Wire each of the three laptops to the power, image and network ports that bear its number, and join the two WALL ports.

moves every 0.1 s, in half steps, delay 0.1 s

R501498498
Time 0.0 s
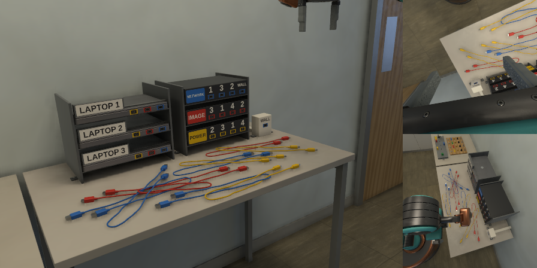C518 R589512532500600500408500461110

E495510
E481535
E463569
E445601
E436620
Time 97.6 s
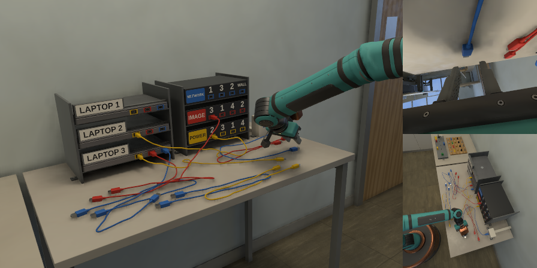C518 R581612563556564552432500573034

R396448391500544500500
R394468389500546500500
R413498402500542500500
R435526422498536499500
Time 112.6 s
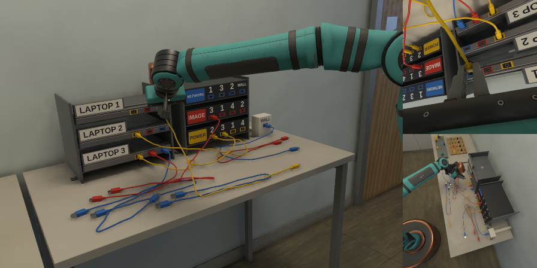C518 R461568521476565572405501468012

R419500526501466503500
R449506526501478503500
R474508517
R491504511
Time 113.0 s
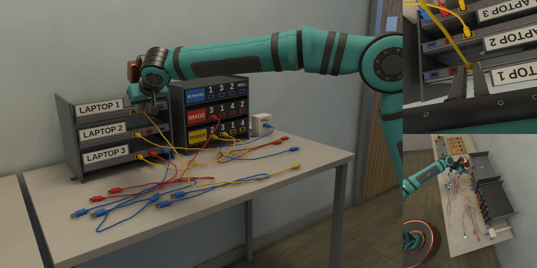C518 R445567525461564566414500448012

hold
hold
hold
hold
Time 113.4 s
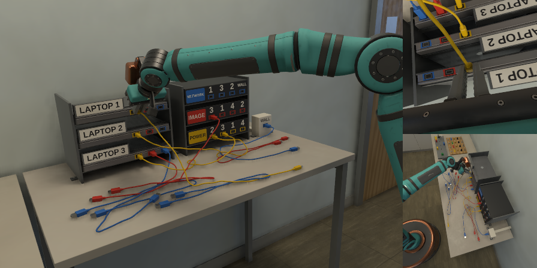C518 R443568527459564565415500447012

hold
hold
R500504504498500499500
R496512510
R493512515
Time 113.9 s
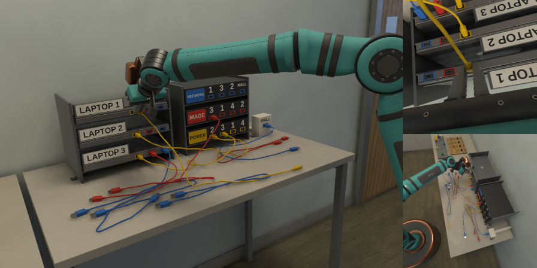C518 R443568527459564565415500447012

R491506514
R491500514
R492496516
R491496518
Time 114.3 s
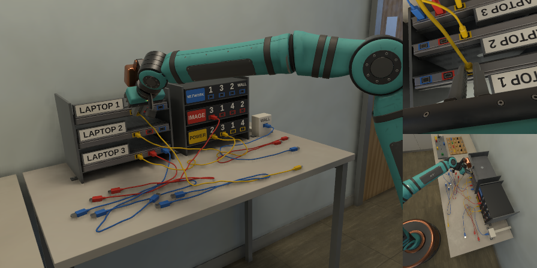C518 R442570529459565564415500447012

R491496518
R489498521
R487498525
hold
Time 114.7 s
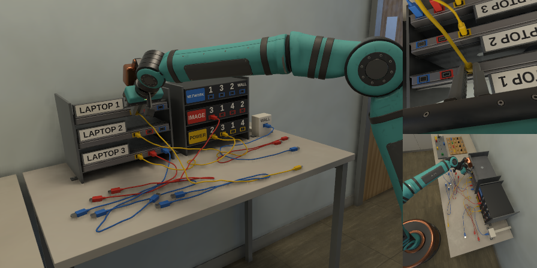C518 R441570531460566564415500447012

hold
R495498508
R499498502
R501498498
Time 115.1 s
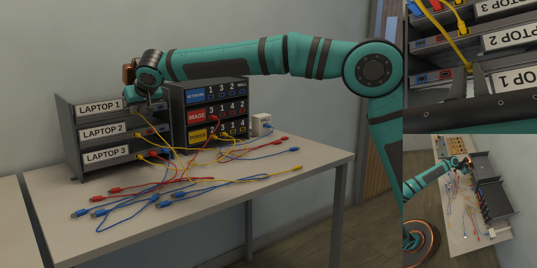C518 R440570532460566564415500447012

R504498498
R504498498
hold
hold
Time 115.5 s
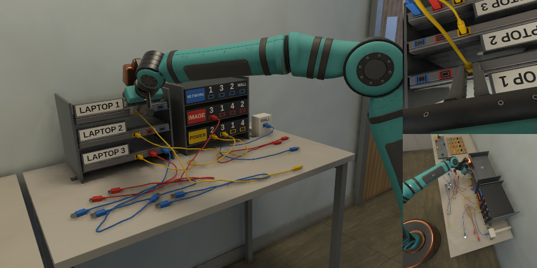C518 R440570532459565564415500447012

R503498499500500500512
hold
hold
hold
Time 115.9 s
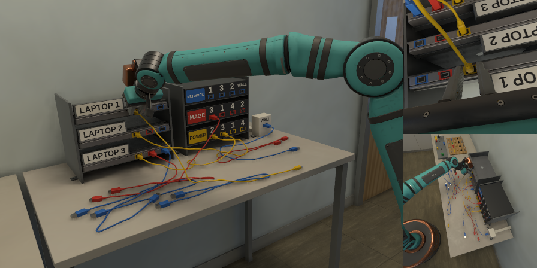C518 R440571532459565564415500447024

R510490495500502500500
R521482485500508500500
R551476475500518500500
R587474467500534500500
R625482465500548500500
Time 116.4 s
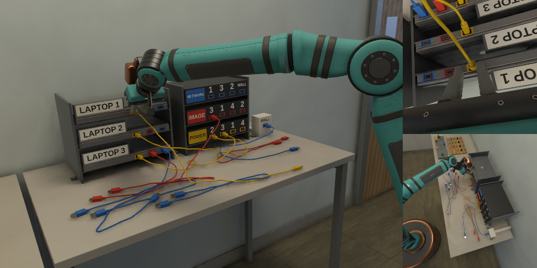C518 R444569530463565566413500451024

R656494465500558500500
R675508471500564500500
R685518474500566500500
R686526476500566498500
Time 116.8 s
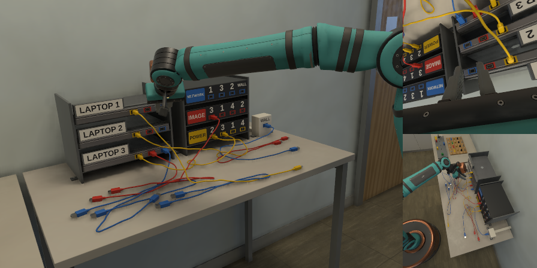C518 R468568525484565575402499480024

R686532476500566498500
R688538478500564498500
R688542477498564498500
R687544479498564498500
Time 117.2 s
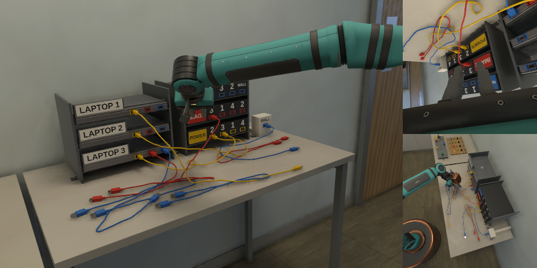C518 R497574521511565576401499514024

R685548479498566498500
R683550480499566498500
R682556478499566498500
R677560481499564498500
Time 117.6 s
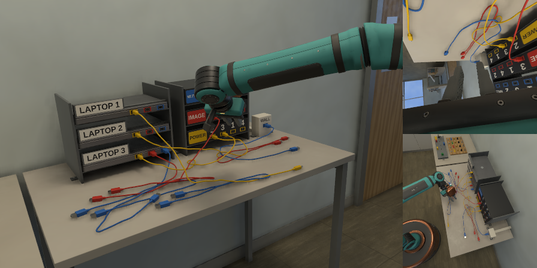C518 R526581518536565567412499547024

R671566482499564498500
R653568483499560498500
R629568487499554498500
R596562491499542499500
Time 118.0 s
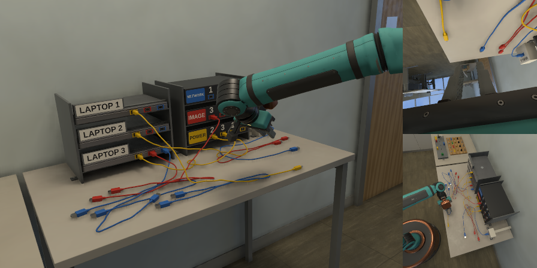C518 R552592515556565551433500574024

R564552496500530500500
R536538499
R517520500500508500500
hold
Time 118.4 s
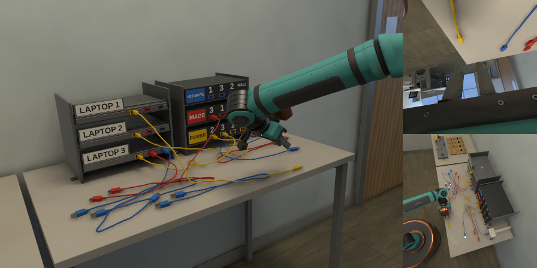C518 R562600515564565542445499584024

hold
hold
hold
R513512501500502500500
R526526505500504500500
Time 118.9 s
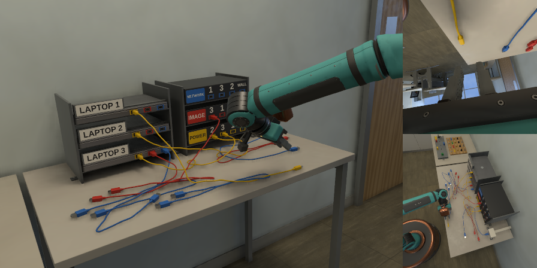C518 R562601515564565541446500584024

R538544508500508500500
R544554509500508500500
R544560508500508500500
R543562507500508500500
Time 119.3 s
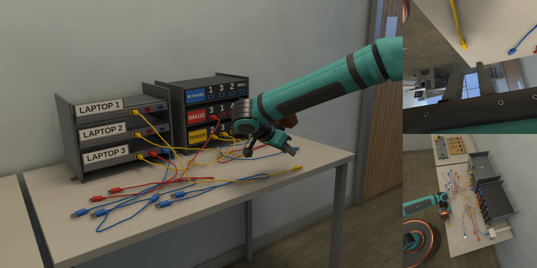C518 R568608516566565539449500586024

R534558508
R527552509
R519542506
R512532502
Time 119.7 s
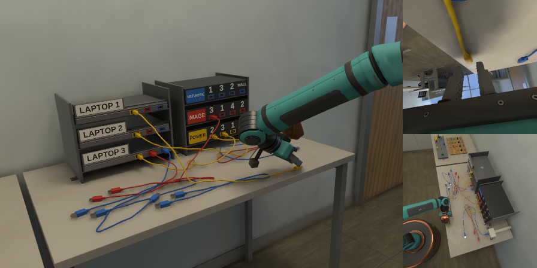C518 R573618518567565537452500588024

R506518501
R503508499500500500476
hold
hold
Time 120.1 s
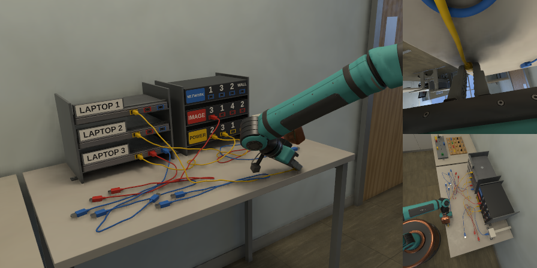C518 R574621518567565537452500588012

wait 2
R503488499
R503478499
R503460499
R501450498
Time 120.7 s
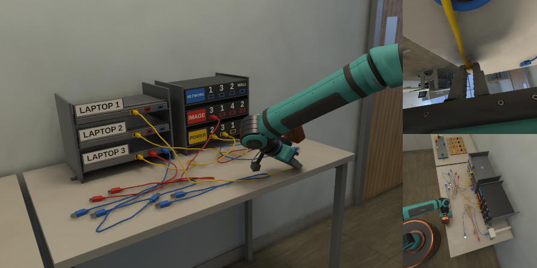C518 R574619518567565537452500588012

R501448498
R501456498
R503472499
hold
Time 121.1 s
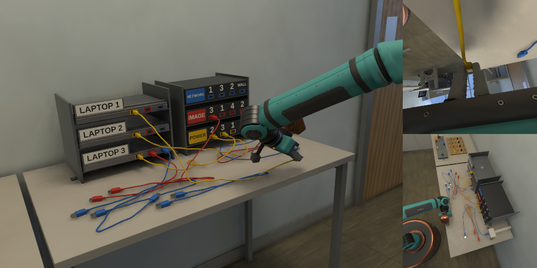C518 R574612518567565537452500588012

hold
hold
R500482504500494500500
R496468511500486500500
R486448529500466500500
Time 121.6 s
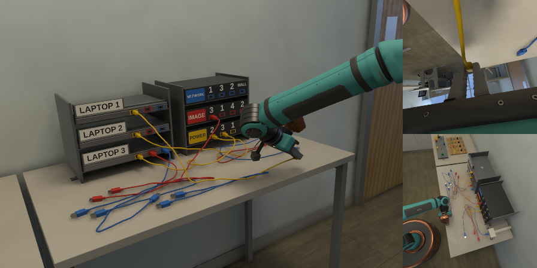C518 R574611518567565537452500588012

R475440548502446501500
R461438572502426501500
R450444590502412501500
R441452603501406501500
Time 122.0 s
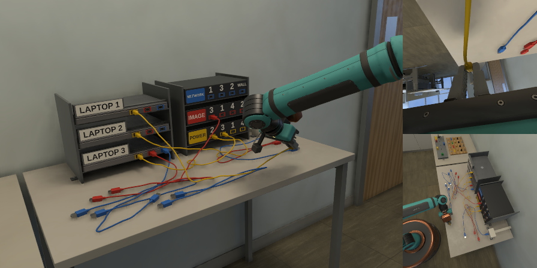C518 R570603524556565551432500574012

R434462607503404500500
R428472609503404501500
R425480612503404501500
R424490614503408501500
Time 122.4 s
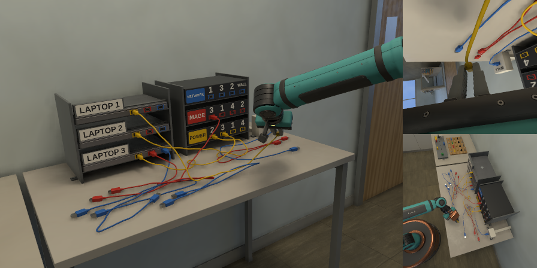C518 R560596541525565572405501532012

R422498613502412502500
R425508609502420502500
R428516602502428502500
R433526598502438502500
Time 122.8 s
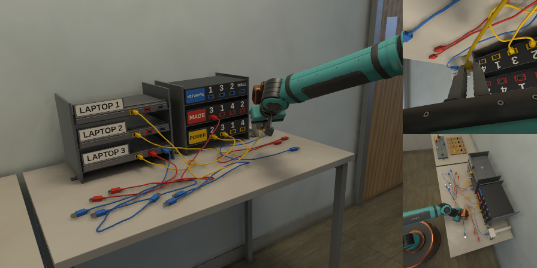C518 R548596559488565575401501483012

R438530591501448502500
R444534582503460503500
R453534571503470503500
R464534556501482503500
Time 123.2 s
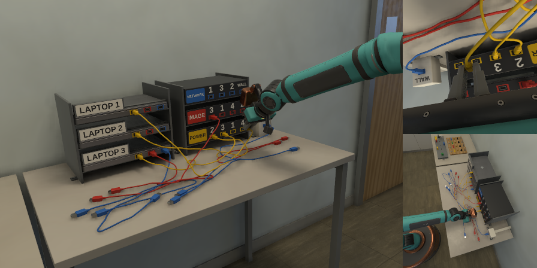C518 R537601574465565568411501454012

R473528542
R483518527
hold
R498500503
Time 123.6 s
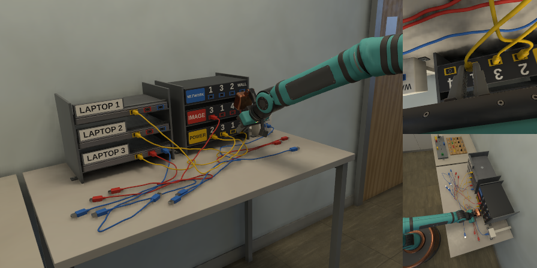C518 R532606582460565565415500447012

hold
hold
hold
hold
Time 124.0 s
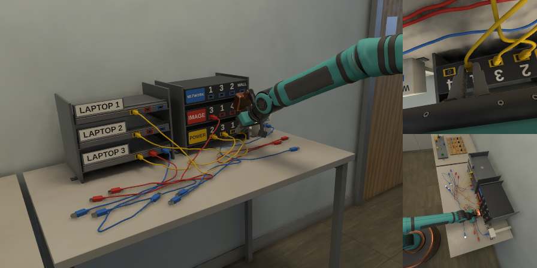C518 R531607583460564565415500447012

R498504503498500499500
R495510508497498498500
R492512514
R492508516
R492502516
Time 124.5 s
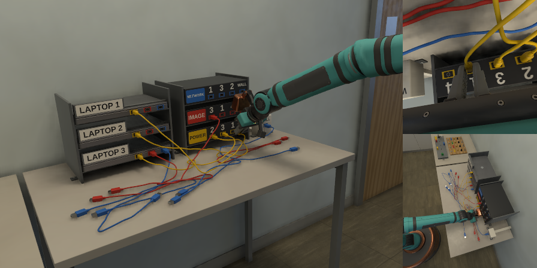C518 R530608584460566564416500446012

R490496515
R490496515
R489496517
R487498520
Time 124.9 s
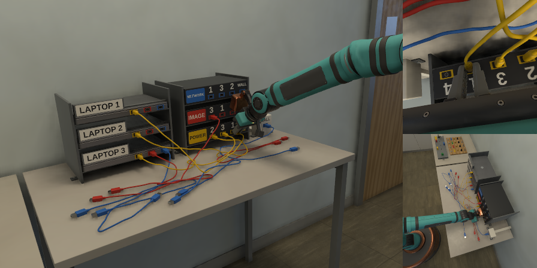C518 R529608587460566563416500446012

R485498524
hold
hold
R496498510
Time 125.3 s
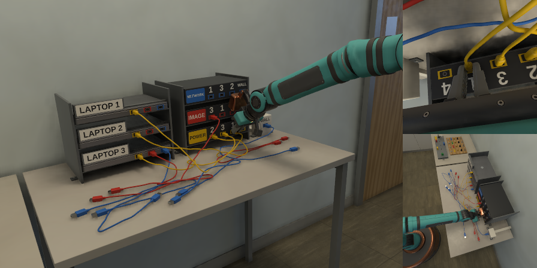C518 R528608588460567563416500446012

R501498503
R503498499
R502498497
R502498497
hold
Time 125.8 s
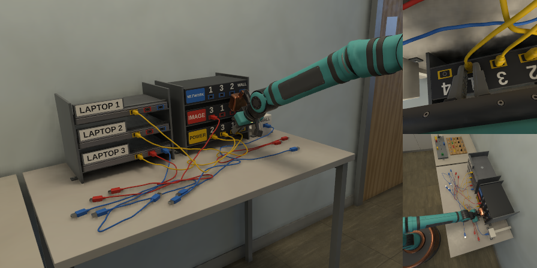C518 R528608588460566563416500446012

hold
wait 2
R503498495
hold
hold
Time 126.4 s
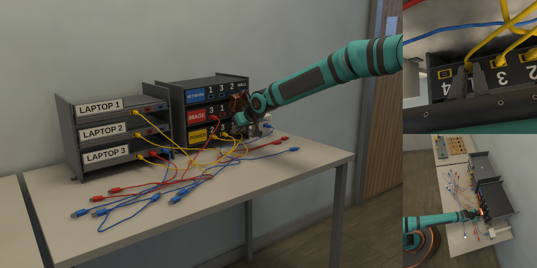C518 R528609588459565564416500446012

R503498495498502499512
hold
hold
hold
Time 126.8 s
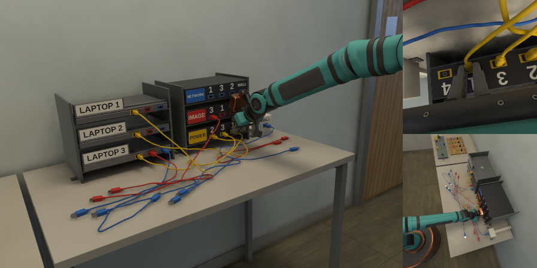C518 R528609588460565564415500447012

hold
hold
hold
hold
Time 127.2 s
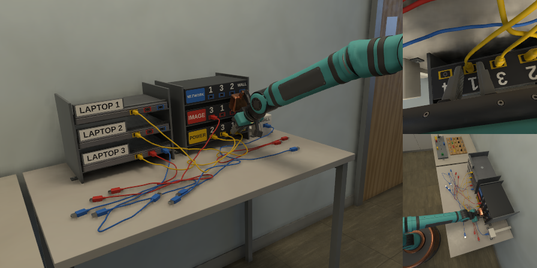C518 R528608587460566564415500447024

R503496499
R509484489
R518466476500500500504
R536442454498504499500
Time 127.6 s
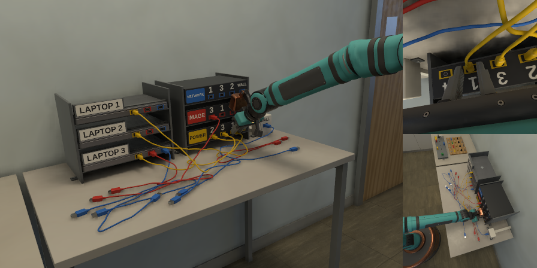C518 R529608587460566564415500447024

R556422436497510498500
R585412421492520495500
R607412415485528493500
R623430421480538491500
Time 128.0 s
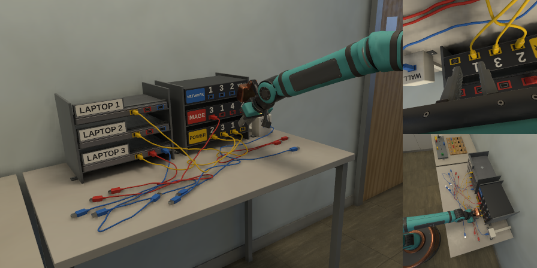C518 R538597577465568564412500452028

R632452431476544490500
R623474448476546491500
R605490461478542491500
R575498475483534495500
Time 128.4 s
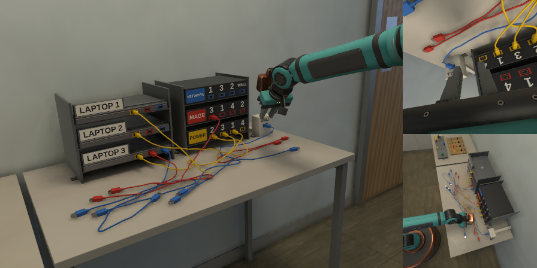C518 R558589566483577561404499473028

R549502483486524497500
R526502491492514498500
R513500496
hold
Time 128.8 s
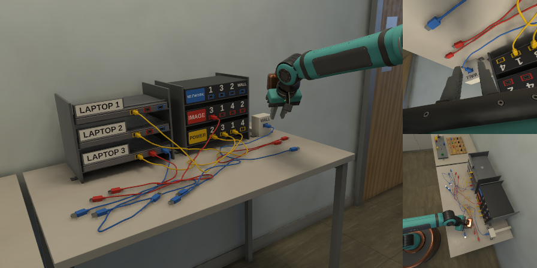C518 R565589564492581557401499486028

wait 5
R500498500
hold
hold
R502482502502504500512
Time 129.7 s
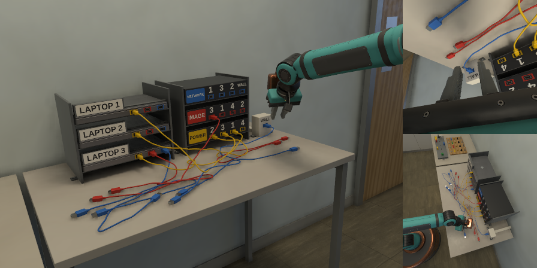C518 R566589564492582557401500487028

R505468511504512501500
R515468536510528499500
R525482563518546500500
R537518591524560498500
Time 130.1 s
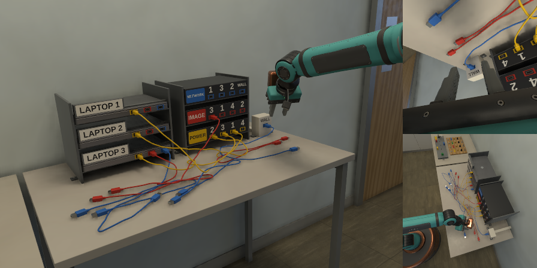C518 R566586566495581559400500492040

R542548605528566496500
R544576609528566494500
R543592602525562492500
R539596585521552492500
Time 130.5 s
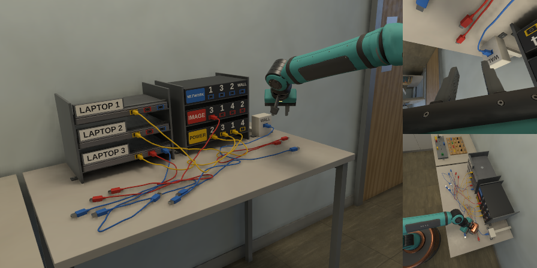C518 R572591581518572567403500525040

R534592564516540492500
R525576541511526495500
R517556525507514496500
R509532511
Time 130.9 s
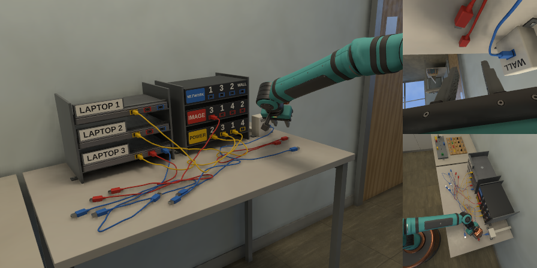C518 R578607593537565566413500549040

hold
hold
hold
hold
